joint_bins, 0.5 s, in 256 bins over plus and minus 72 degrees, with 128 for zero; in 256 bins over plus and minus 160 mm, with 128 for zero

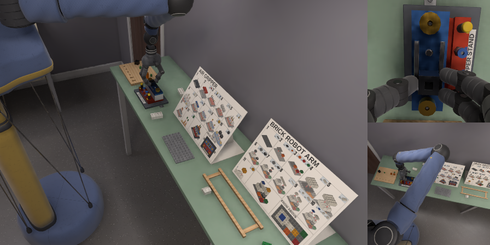R joints 94 38 -123 110 -61 -7 -2, 668 -217 101, -1 0 -100, -95 32 1, 27, tips 0 -25 176, 15 24 178, -15 24 178. Torso joints 914. Base. Camera -207 -1364 1004, 54 54 -65, 73 -69 4

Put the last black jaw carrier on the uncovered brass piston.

128 128 128 128 128 128 128 59 128 126 128 128 131 128 128 130 128 128 128 128 128
